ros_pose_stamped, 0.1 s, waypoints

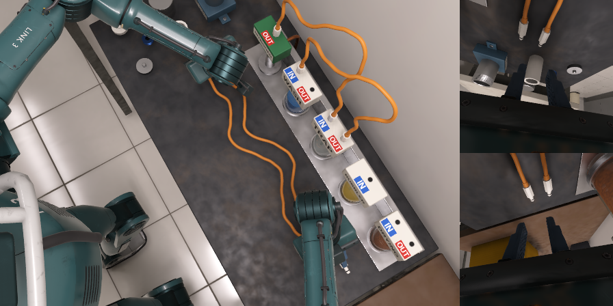R 501 -244 100, 2 -54 -84, 100 -5 6, 32. L 497 289 100, -1 55 -83, -100 -9 -5, 32. Base. Camera 320 -148 1140, 11 20 -97, 87 -50 0
right_pose: {position: {x: 0.5008, y: -0.2440, z: 0.0997}, orientation: {x: 0.702, y: 0.654, z: -0.182, w: 0.214}}
right_gripper: {position: 0.0323}
left_pose: {position: {x: 0.4971, y: 0.2887, z: 0.0997}, orientation: {x: -0.710, y: 0.642, z: 0.196, w: 0.213}}
left_gripper: {position: 0.0322}
base: {forward: 0.0000, left: 0.0000, turn_left: 0.000}

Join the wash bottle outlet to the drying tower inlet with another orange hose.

right_pose: {position: {x: 0.5010, y: -0.2459, z: 0.0715}, orientation: {x: 0.666, y: 0.672, z: -0.225, w: 0.232}}
left_pose: {position: {x: 0.4965, y: 0.2897, z: 0.0723}, orientation: {x: -0.674, y: 0.659, z: 0.241, w: 0.230}}
base: {forward: -0.0003, left: -0.0001, turn_left: 0.000}
